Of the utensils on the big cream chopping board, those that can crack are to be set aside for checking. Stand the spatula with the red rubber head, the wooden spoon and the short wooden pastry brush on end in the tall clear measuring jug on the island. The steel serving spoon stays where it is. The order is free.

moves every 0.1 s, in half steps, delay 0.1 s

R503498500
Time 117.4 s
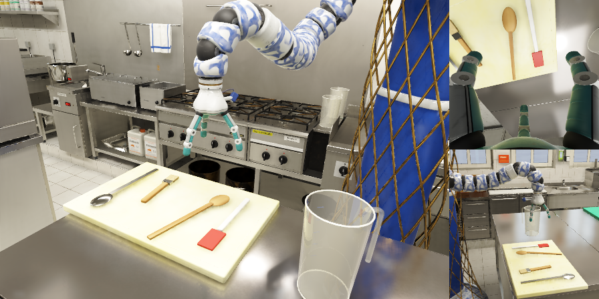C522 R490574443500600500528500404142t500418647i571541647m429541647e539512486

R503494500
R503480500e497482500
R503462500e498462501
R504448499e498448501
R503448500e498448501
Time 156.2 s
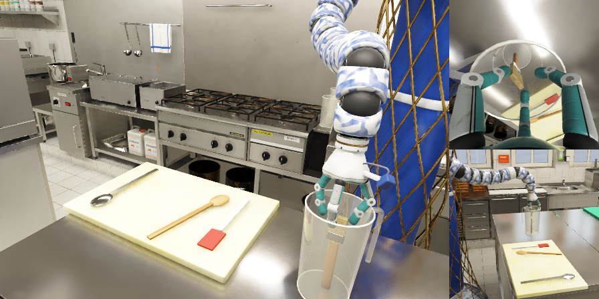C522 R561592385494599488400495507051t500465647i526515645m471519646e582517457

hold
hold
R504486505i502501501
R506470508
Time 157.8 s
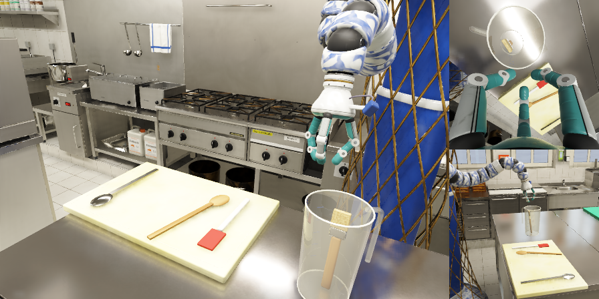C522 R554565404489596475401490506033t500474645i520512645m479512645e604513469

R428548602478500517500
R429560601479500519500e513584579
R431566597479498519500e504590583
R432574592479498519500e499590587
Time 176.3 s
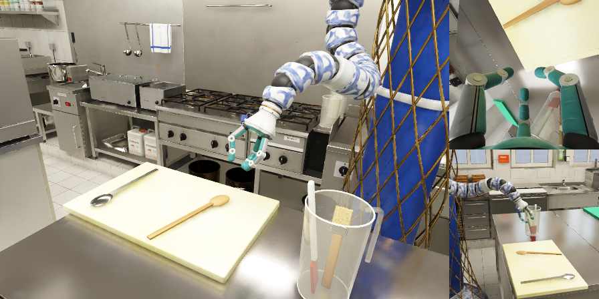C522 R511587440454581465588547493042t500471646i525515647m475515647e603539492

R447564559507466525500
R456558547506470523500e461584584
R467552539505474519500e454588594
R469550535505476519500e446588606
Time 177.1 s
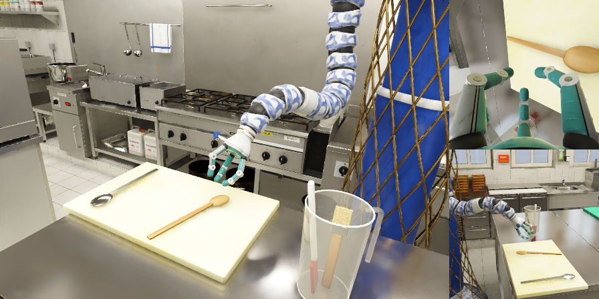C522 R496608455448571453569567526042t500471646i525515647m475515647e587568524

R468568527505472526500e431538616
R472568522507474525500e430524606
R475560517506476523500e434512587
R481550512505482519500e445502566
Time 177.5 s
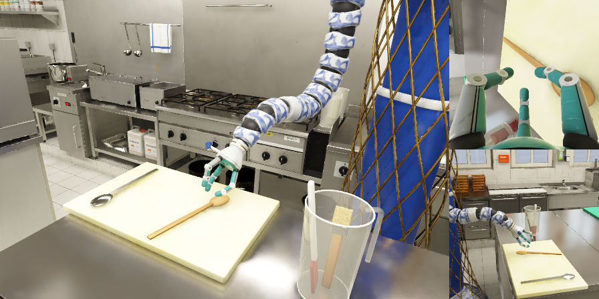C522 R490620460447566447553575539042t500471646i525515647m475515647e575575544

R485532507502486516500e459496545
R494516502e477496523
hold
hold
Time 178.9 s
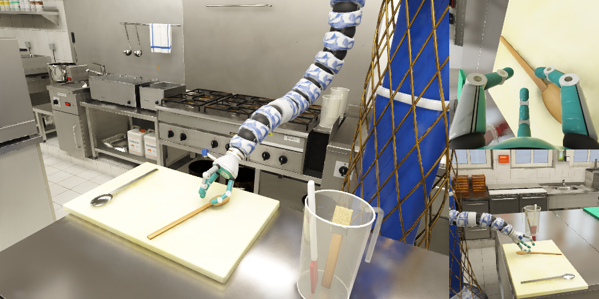C522 R487626461445562443543579544042t500471646i525515647m475515647e566575553

R501528494e487500500
R499528496
R499524498
R499516498t500503500i497498500m503498500e488498501
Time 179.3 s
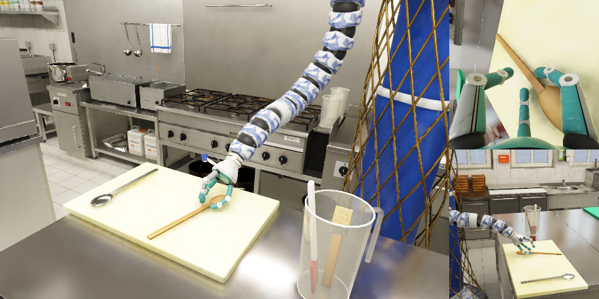C522 R487631460446562443543579544042t500471646i525515647m475515647e565575552

Rt500502500i497498499m503498499e487494505
R502504499t500504500i496498500m504498500
R504504499t500504500i496498500m504498500
Rt500504500m503498500e491494505
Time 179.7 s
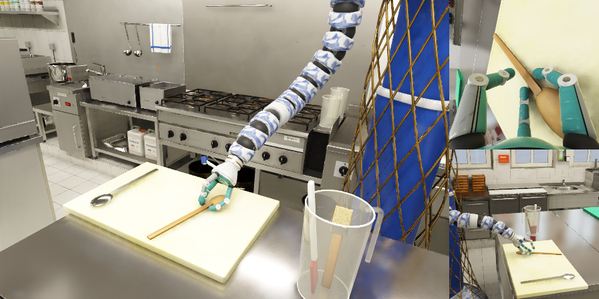C522 R487633460446562443543579544035t500474646i522513646m478513646e563575553

R502504499t500504500i496498500m504497500
Rt500504500i496498500m504497500
R503504500t500504500i496498500m504498500
R503502500t500504500i496497500m504498500e494494502
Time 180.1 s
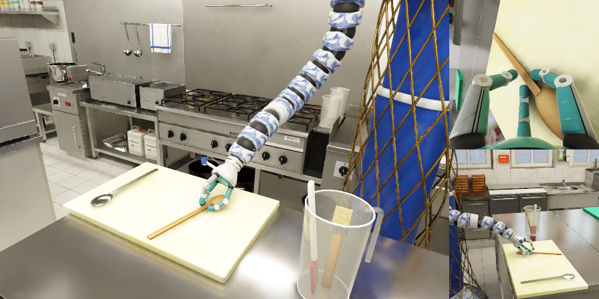C522 R486633460445562443543579544025t500480646i518511646m483510646e562574553

R503506500t500504500i496497500m504498500e492494503
R502508499t500504500i496497500m504498500e491494502
Rt500504500i500501500m500501500
Rt500504500i500502500m500501500
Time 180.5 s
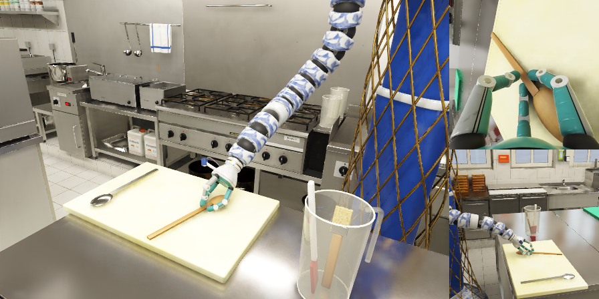C522 R487634460445562443543579544016t500485646i515507647m485507647e561574553

Rt500504500
Rt500504500m500502500
Rt500504500
Rt500504500
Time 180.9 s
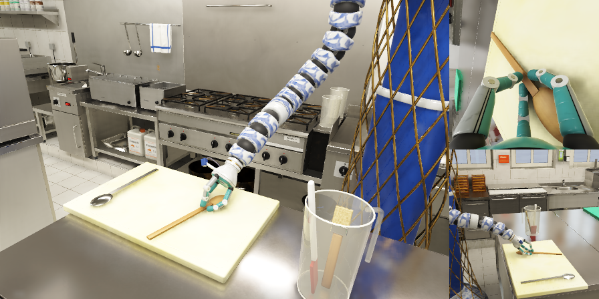C522 R486635460445562443543579544013t500489646i515507646m485507646e560573553

Rt500504500
Rt500504500
R503496498t500501499i497500499m503500499
R503490498e492490506
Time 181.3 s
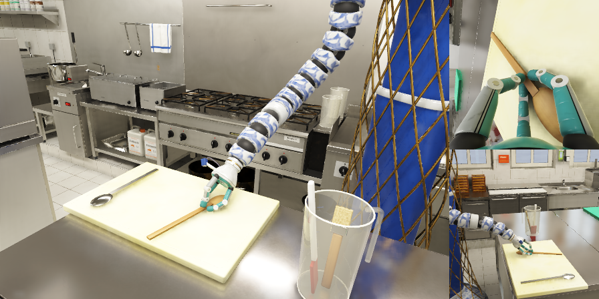C522 R486635460445562443543579544010t500494646i515507646m485507646e560573553

R502484496e485484507
R498480494i497499499e481480505
R494474492e477476503
R491466489e471468502
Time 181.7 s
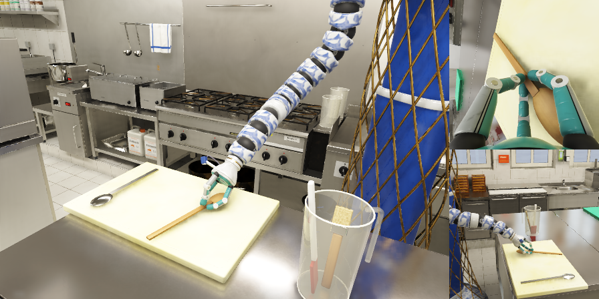C522 R486632459445562443543579544010t500494645i515507646m485507646e558571554

R494452489
R494436492
R499418496
R501402494
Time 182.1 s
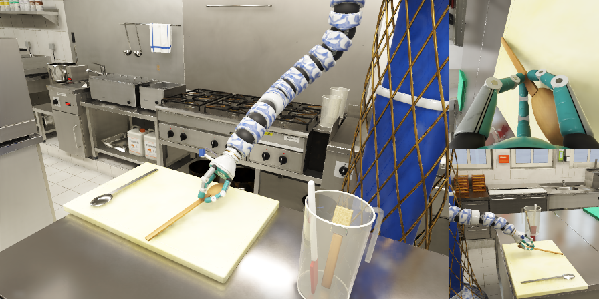C522 R484624458445562444543578544010t500493645i514507646m485508646e554566555

R503406495
R500420497
R502448496m503499499
R502474499
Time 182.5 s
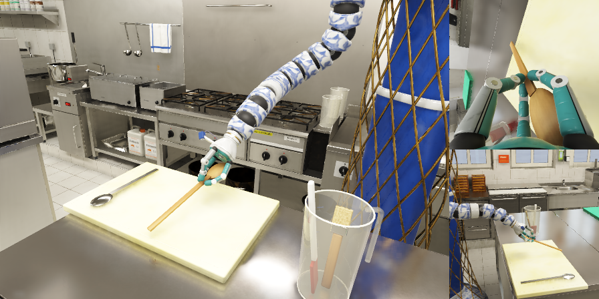C522 R484608458445562444543579544010t500493645i514507646m485508646e550557558

hold
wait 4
R503496498
R500496497
hold
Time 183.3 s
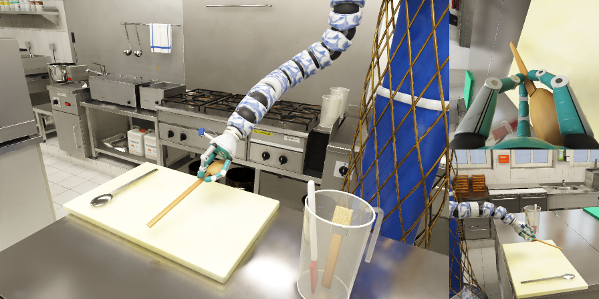C522 R485607458445562443543579544010t500493645i514507646m485507646e549555559

hold
hold
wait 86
R508480494496502495500
R513460485494508489500e501490492
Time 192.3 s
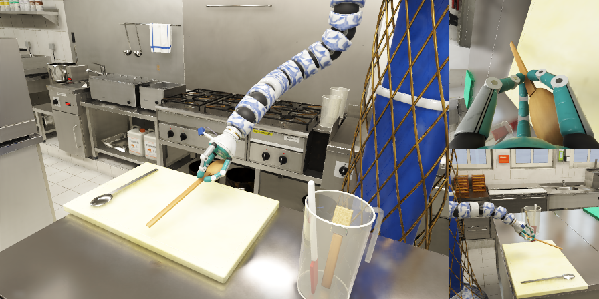C522 R484606458446562443543579544010t500493645i514507646m485507646e548555558

R520434474489512483500e499484483
R527418463487516477500e501482472
R532408460483520472500
R539398452482524468500
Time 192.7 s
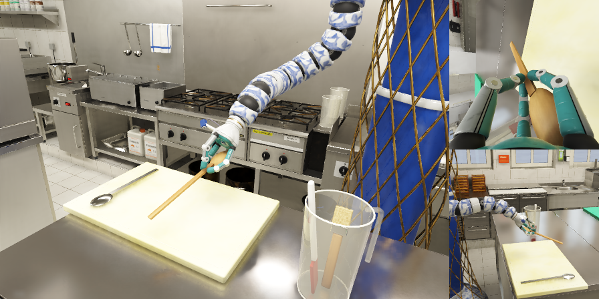C522 R488595453448564443555576535010t500493645i515507646m485507646e548553556

R544392445481526466500
R549390439483526465500
R551396439483526465500
R555396437483526465500
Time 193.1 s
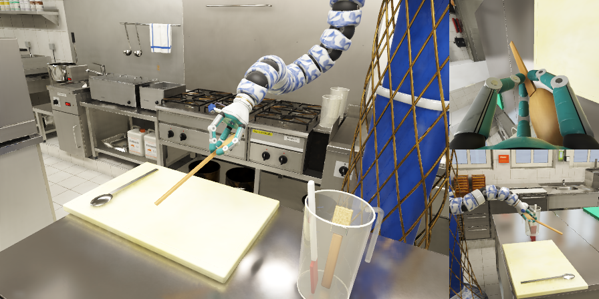C522 R495577445452568444573566517010t500493645i515507646m485507646e549549546

R556398436484528467500
R561404435486528466500
R565406434486528466500
R567410433486530466500e528460384
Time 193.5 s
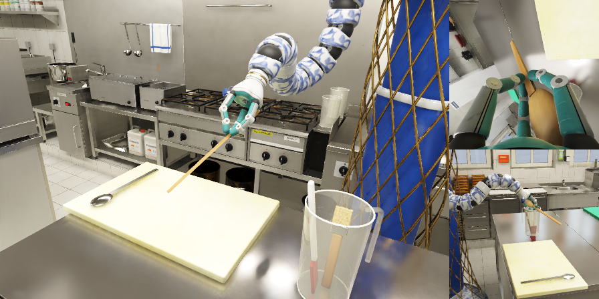C522 R504559434457571444586551498010t500493645i515507646m485507646e551543530

R569416436488530466500e534456384
R572418433488530466500e540452385
R575422434488530466500
R576432438488530466500
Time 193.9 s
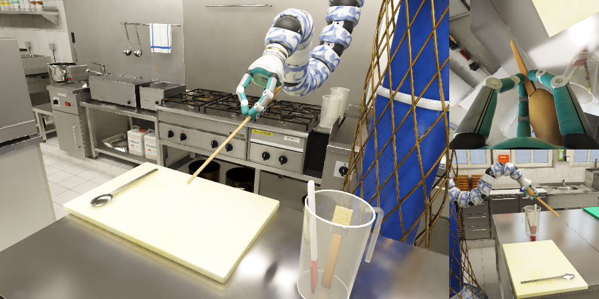C522 R516545423462575445593531479010t500493645i515507646m485507646e556536511

R566442445491526472500e511446430
R555452457493522478500e474442467
R548464467495518481500e454440490
R551464468494520479500e456434489
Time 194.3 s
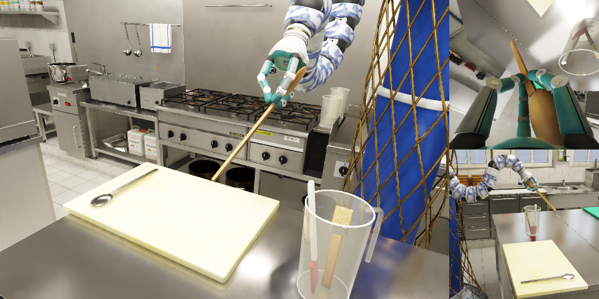C522 R527535413466578447592514463010t500493645i515507646m485507646e559527498

R563458461492524473500e467426480
R574458455489528470500e478424472
R581460454491530469500e493426465
R582466456491532469500e505434461
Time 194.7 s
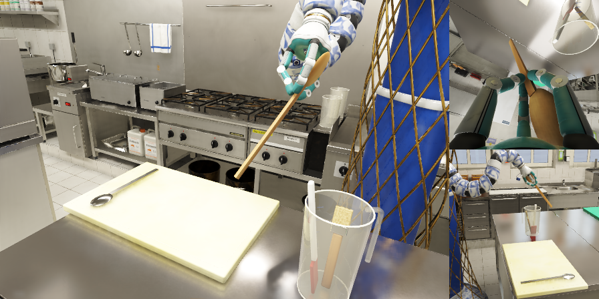C522 R538529407470580448586498449010t500493645i515507646m485507646e553515495

R585468459492532468500e512442457
R587478465492532468500
R586486471492534468500
R587494475492534468500
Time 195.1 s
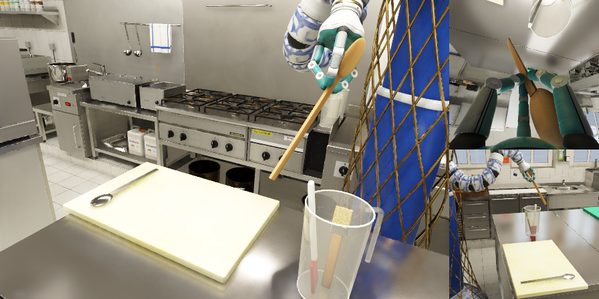C522 R552524400476583449572481434010t500493645i515507646m485507646e555504487

R588502479494534469500
R583508486495532471500
R579514491496530472500
R569518497496526475500
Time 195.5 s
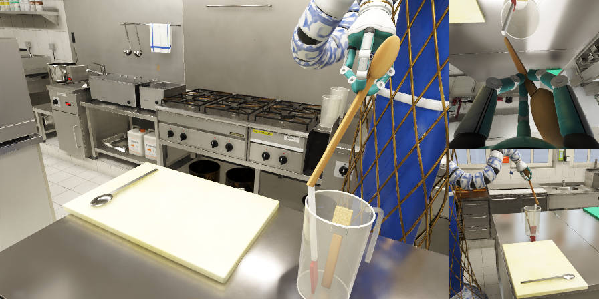C522 R567525396481585451552466422010t500493645i515507646m485507646e561501482

R557518501497522480500
R541514504499516486500
R522508503
R510504503500504497500
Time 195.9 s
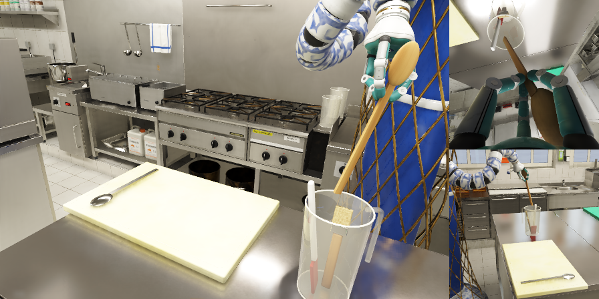C522 R576528396485586452537460416010t500493645i515507646m485507646e565502481

Re486468518
hold
hold
R504496502
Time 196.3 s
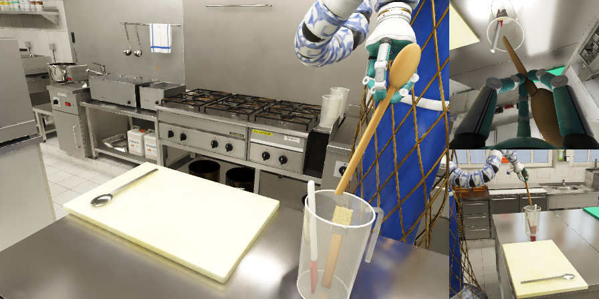C522 R577528396485587452536460416010t500493645i515507646m485507646e564499482

hold
hold
hold
hold
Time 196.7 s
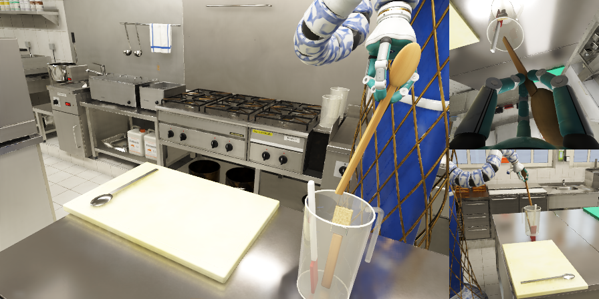C522 R577528396485586452536460416010t500493645i515507646m485507646e564498483

R502500503
R504500505
hold
hold
hold
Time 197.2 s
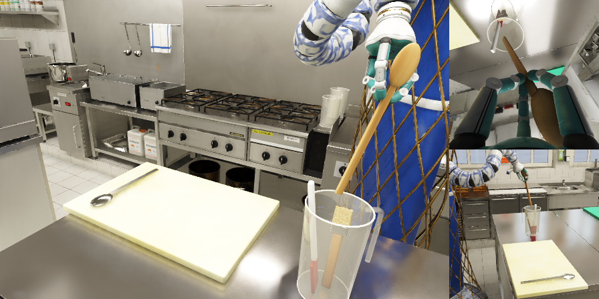C522 R577528397485586452536460416010t500493645i515507646m485507646e564498483

hold
hold
hold
hold
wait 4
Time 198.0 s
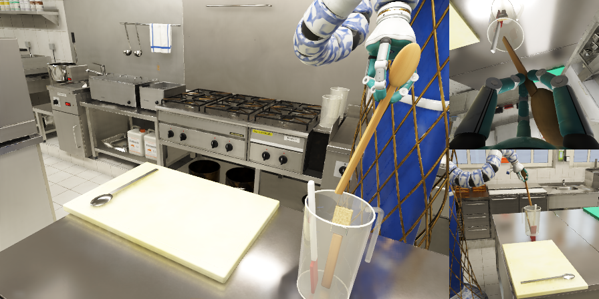C522 R577528397485586452536460416010t500493645i515507646m485507646e564498483

hold
hold
hold
hold
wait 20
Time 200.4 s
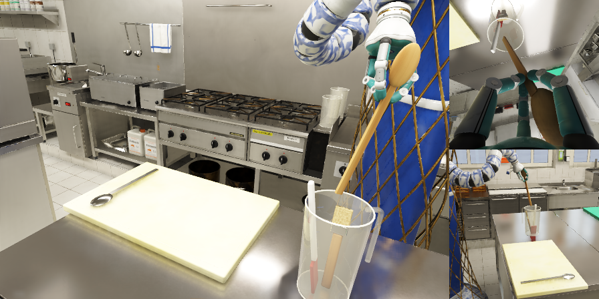C522 R577528397485586452536460416010t500493645i515507646m485507646e564498483

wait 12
R499506483
R494518467500502497500
R484544454499504493500
R475572456499506488500
